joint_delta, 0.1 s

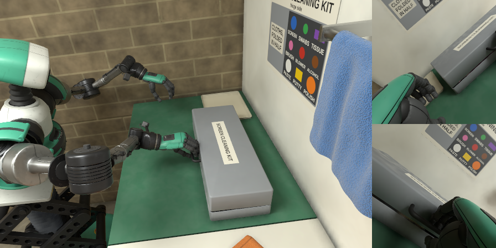R joints 118 42 -123 120 -164 78 -67, 599 -137 75, 53 -9 -84, 83 -15 54, 15, tips 15 30 124, 21 62 125, 4 58 122, -13 63 121, -28 67 109. L joints 59 54 -30 118 58 -72 23, 573 183 161, 22 -12 -97, -90 36 -25, 37, tips 15 -21 125, 21 -73 125, 4 -73 125, -12 -73 121, -28 -76 109. Torso joints 167. Base. Camera 433 -885 707, 17 82 -55, 96 -27 -10

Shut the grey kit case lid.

R500500501495503494497508t500500500i500501500m499515504r501502501l500499500 L501498499498499500499501m500499499l500500500 B500500500
